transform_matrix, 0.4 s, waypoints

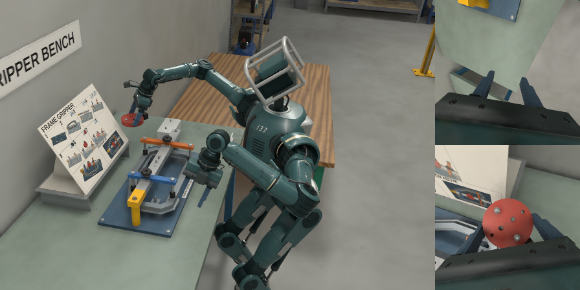R 549 -368 190, 43 -1 -90, -1 -100 1, 100. L 483 344 260, 40 4 -91, -82 46 -34, 55. Base. Camera 779 1351 1086, -30 -80 -51, -95 32 5
right matrix: 0.902 -0.010 0.432 0.549 -0.007 -1.000 -0.009 -0.368 0.432 0.005 -0.902 0.190; gripper: 0.100
left matrix: -0.408 -0.820 0.401 0.483 -0.885 0.463 0.045 0.344 -0.222 -0.337 -0.915 0.260; gripper: 0.055
base: 0.000 0.000 0.000

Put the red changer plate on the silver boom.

right matrix: 0.821 0.415 0.392 0.541 0.373 -0.910 0.182 -0.310 0.432 -0.003 -0.902 0.199; gripper: 0.090
left matrix: -0.408 -0.820 0.401 0.482 -0.885 0.463 0.045 0.345 -0.222 -0.337 -0.915 0.259
